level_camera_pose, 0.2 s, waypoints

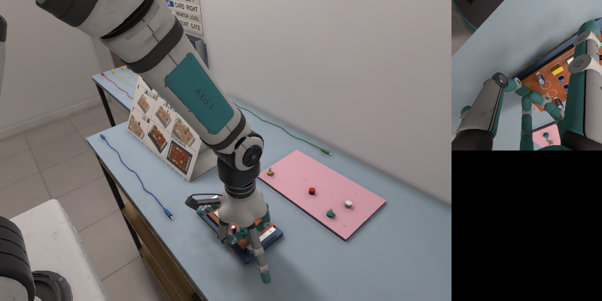R -1 550 398, 0 100 0, 78 0 62, 4, tips 0 -10 133, 109 -36 133, 7 8 134, -6 8 133, -110 -36 132. Base. Camera 1403, -4 61 79, 100 7 0
R500637349500600500578500562004t500500500i500500500m500500500r500500500l500500500 B500500500

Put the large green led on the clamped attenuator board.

R500639349500600500578500562000t500502498i502500498m498498498r501498499 B499501500
